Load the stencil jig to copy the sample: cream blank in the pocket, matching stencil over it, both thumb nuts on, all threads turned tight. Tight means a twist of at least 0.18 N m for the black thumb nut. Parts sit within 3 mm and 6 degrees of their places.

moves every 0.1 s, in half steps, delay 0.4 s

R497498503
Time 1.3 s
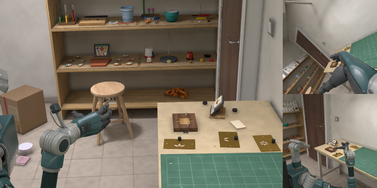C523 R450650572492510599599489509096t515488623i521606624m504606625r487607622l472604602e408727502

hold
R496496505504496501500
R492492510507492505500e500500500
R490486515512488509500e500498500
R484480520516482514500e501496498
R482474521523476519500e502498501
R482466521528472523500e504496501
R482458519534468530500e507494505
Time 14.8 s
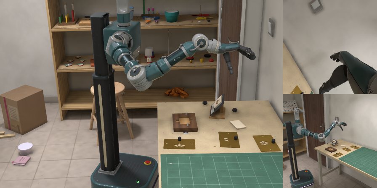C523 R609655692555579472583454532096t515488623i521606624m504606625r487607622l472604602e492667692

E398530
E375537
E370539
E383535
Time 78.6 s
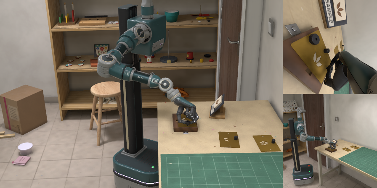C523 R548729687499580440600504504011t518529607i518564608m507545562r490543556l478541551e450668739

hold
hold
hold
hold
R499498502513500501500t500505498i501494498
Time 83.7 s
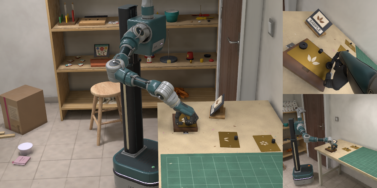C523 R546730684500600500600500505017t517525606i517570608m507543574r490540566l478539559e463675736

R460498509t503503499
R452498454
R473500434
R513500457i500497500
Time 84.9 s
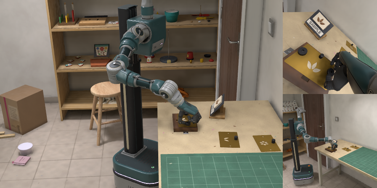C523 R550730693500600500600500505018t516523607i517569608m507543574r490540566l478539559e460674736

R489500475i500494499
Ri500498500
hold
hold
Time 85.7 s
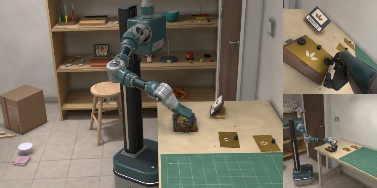C523 R544730682500600500600500505017t517524606i517569608m507543574r490540566l478539559e462674736

hold
hold
R529498514
R554500526
R555500552
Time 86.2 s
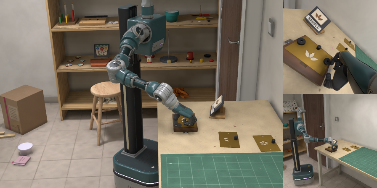C523 R544730683500600500600500505017t517524606i517569608m507543574r490540566l478539559e462675736

R524498567
R485498554
R461498512t505504498
R454498455
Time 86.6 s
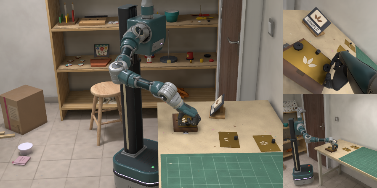C523 R551730686499600499600501504019t514522607i517569608m507543574r490540566l478539559e465676736

R472500436
R514502460t499500500
R545500503
R549498551e508500498
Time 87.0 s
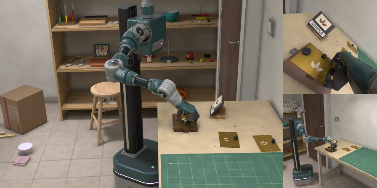C523 R546730689500600499600500505018t517525606i517571608m507543574r490540566l478539559e459674737

R524496571
R485498554t504502500
R462498515t507503499
R456498456t503502499
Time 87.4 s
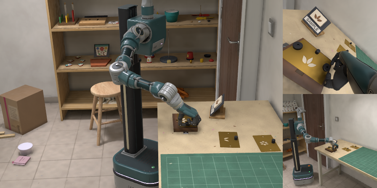C523 R551730686499600499600501505019t513523607i517569608m507543574r490540566l478539559e465676736

R473500434t501500500
R514502460t499500500
R545500503
R549498551
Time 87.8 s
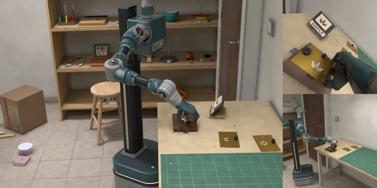C523 R546730689500600499600500505018t518524607i517572609m507543574r490540566l478539559e459673736

R525496570
R485498551
R461498512t505504498
R454498455
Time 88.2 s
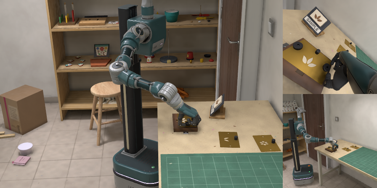C523 R551731686499600499600501505020t514522608i517569608m507543574r490540566l478539559e465676736

R474500437t501501500
R515500458
R545500503t499500500i500496499
R549498551e508500498
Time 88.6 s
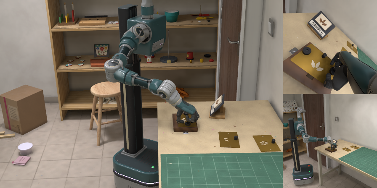C523 R546730689500600500600500505018t517524606i517572608m507543574r490540566l478539559e459674737

R524496571i500500499
R485496551t503502499
R460496514t506504498i500501500
R454498455t502502499
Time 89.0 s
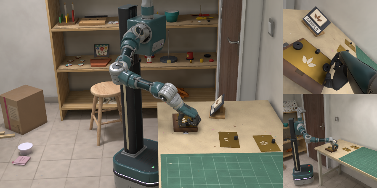C523 R551731686499600499600501505019t514522607i517569608m507543574r490540566l478539559e465676736

R473500434
R515502458t499500500
R545500503i500496499
R548498553
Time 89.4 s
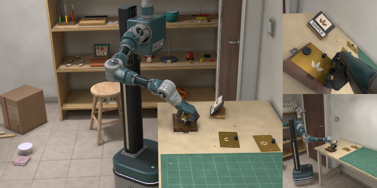C523 R546730690500600500600500505018t518525606i517572608m507543574r490540566l478539559e459673736

R525496570
R486498552t504502499
R462498510t506504498
R453498457t502502499
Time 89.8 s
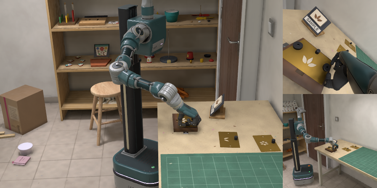C523 R551731686499600499600501504019t513522607i517569607m507543574r490540566l478539559e465676736

R474500437
R514502460
R545500503
R549498551i500499500
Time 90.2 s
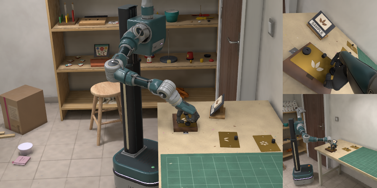C523 R546730689500600500600500505018t518524606i517572608m507543574r490540566l478539559e459674737

R525496570e475488504
R486500552
R463498513
R455498458
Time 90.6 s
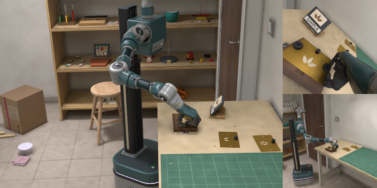C523 R551731686499600499600501504019t515522607i517569607m507543574r490540566l478539559e465676736

R472500436
R513500457
R543500502
R549498551
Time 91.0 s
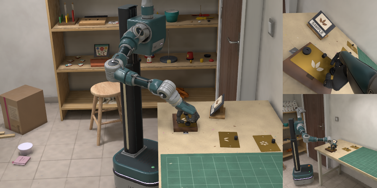C523 R546731690500600500600500505018t517525606i517571608m507543574r490540566l478539559e459673736

R525496570
R487500555
R461500519t508502499
R457496462t504502499
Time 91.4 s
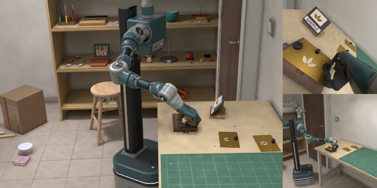C523 R551731686499600499600501504018t514523607i517569608m507543574r490540566l478539559e465676736

R473498434t501500500
R504502449
R522502485t499499500
R524498526i500500499e505498499
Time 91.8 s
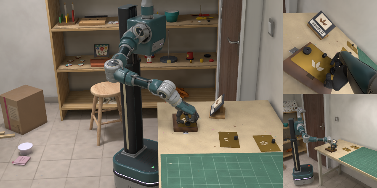C523 R546730690500600500600500505018t517525606i517571608m507543574r490540566l478539559e459674737

R511494541i500501500
R500496532
hold
R498500503
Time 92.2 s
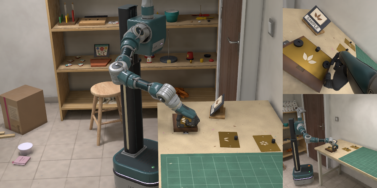C523 R549731684500600500600500505017t517524606i517569607m507543574r490540566l478539559e465676736

hold
hold
hold
hold
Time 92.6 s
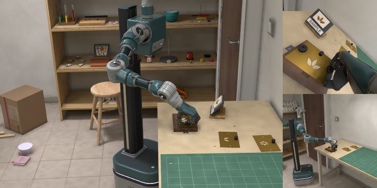C523 R549731688500600500600500505018t517524606i517570608m507543574r490540566l478539559e462675736

R497498501
hold
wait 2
R500496504500504500500t501505500i501495500
R500496504500508500500
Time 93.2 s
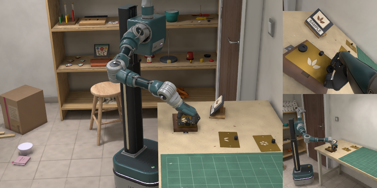C523 R548731688500600500600500505018t517524606i517570608m507543574r490540566l478539559e462674736

R498498503500510500500
R498498503500510500500t500502500i500495500
R500498504500510500500t500500499i500497499
R501498503500512500500t501508496i502490495m500500498r500500498l501500498
R498500503500526500500t502516493i503484491m500500497r500500497
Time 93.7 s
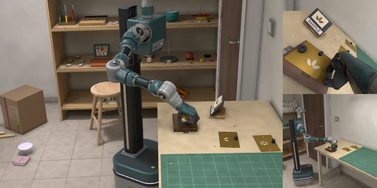C523 R548731688500600500600500501012t518528606i518566608m507543574r490540566l478539559e461674736

R496500502500542500500t502518492i503482490m500500497l501501497
R496500502500560500500t503520491i504480489m500500497r500500497
R497500505500568500500m500500497r500500497l500500498
R499500506497558501500m500500497l500500498
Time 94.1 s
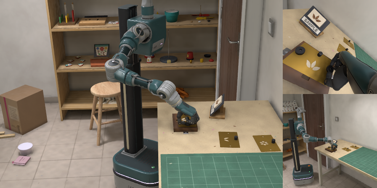C523 R548731688500600500600500490011t517528606i518564607m507543572r490540564l479539558e459673736

R497500501497542501500t506520490i503479487m500500497r500500497l500500498
R496500500500530500500
R499500502500490500500m500500497r500501497l500501498
hold
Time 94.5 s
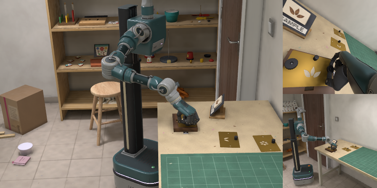C523 R548731689500600500588500452010t514529606i517565608m507543569r490540561l479540555e454669737

hold
Rm500501498r499501498l500501498
hold
R498500503500512500500
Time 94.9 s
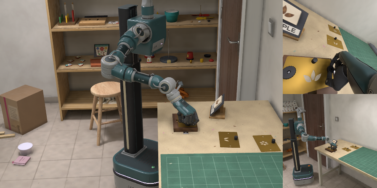C523 R548731688500600500587500451010t516529606i517565608m507544565r490541558l479541553e454669737

R498500503500536500500m500501499r500502499
R498500503500544500500
R497498501500532500500
hold
hold
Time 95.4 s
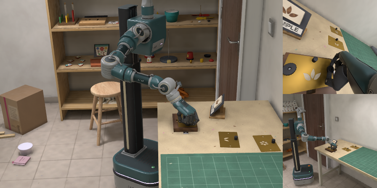C523 R548731689500600500585500447011t515529606i517565608m507545563r490542556l478542551e454669737

R499498502500498500500
Rt509520490
hold
hold
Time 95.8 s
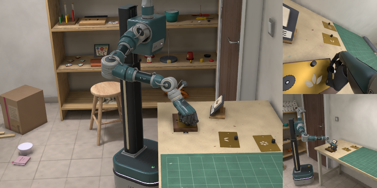C523 R549730689501600500574500433011t513529606i517565608m507545563r490543556l478542551e454669737

hold
Rt505512495i502487494
Rt500501500i500499500
Rt500499500i500501500
Rt500498500i500502500
Rt500497501i500502500
Rt500496501i500503500
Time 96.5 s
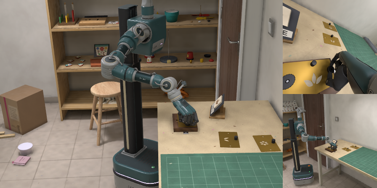C523 R549730689501600501575500434011t513529606i517565609m507545563r490543556l478542551e454669737

Rt501494500i499507499m500499504r500499502l500499501
Rt502495500i499505499m500499506r500498506l501498505
Rt503497499r500498504l500499504
Rm500500506r500497505l501498504
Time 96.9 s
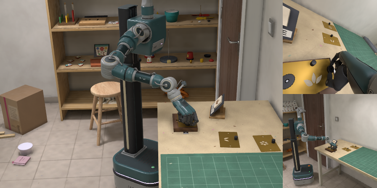C523 R548730689500600501575500434015t513527607i517567609m507545563r490543556l478542551e454669737

Rm500500505r500498504l501498503
Rt501500500m500499505
Rl500500502
Rr500500502
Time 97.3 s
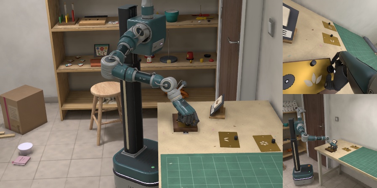C523 R548730689501600501575500434022t515521607i517572608m507544568r490541560l478540555e454669737

R500488504l500500501
R500464504498500499500r500501501l500500501
R503446506491500495500t500495501i500505500r500501501l500500501
R512442511479502488500
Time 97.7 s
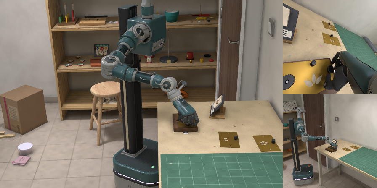C523 R548730689501600501575500434022t516521606i517572608m507543574r490539564l479539558e454669737

R520450518471502483500t500496500
R520458521467500481500
R522464522465498480500
R522466522465500477500
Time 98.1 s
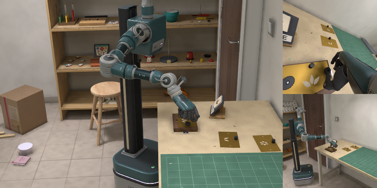C523 R550722689504600494574493434027t516518607i516576608m507543574r490540566l478539559e452666737

R522466522466500478500
R520468521466500478500
R520470518469500482500
R515478513476500486500
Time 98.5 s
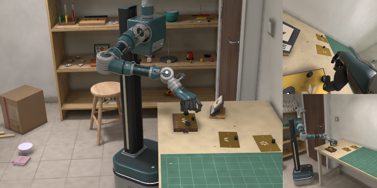C523 R555714692518594471572468438029t516517607i516577608m507543574r490540566l478539559e448663739

R511484509484500491500
hold
hold
hold
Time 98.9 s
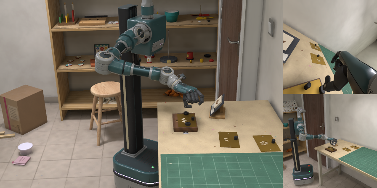C523 R559708695529583453566447447029t516517607i516577608m507543574r490540566l478539559e447664739

hold
hold
hold
hold
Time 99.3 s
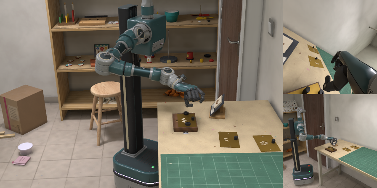C523 R559707695530581450565444449029t516517607i516577608m507543574r490540566l478539559e447665739

hold
hold
hold
hold
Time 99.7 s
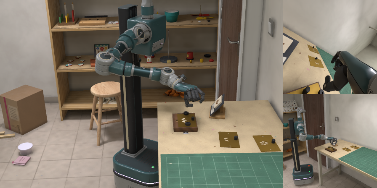C523 R559707695530581451565444449029t516517607i516577608m507543574r490540566l478539559e447665739

hold
